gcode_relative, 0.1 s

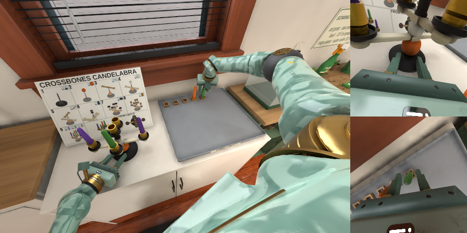R 581 -588 72, 30 -24 -92, -63 -78 0, 38. L 499 0 27, 57 -76 -30, -80 -60 0, 41. Base. Head -37 48. Camera 153 -47 552, 54 -40 -74, -60 -80 0

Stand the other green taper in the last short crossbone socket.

T1 G91 G1 X0.0 Y0.0 Z0.0 A0.0 B0.0 C0.0 S5.9
T2 G91 G1 X0.0 Y0.0 Z0.0 A0.0 B0.0 C0.0 S40.3
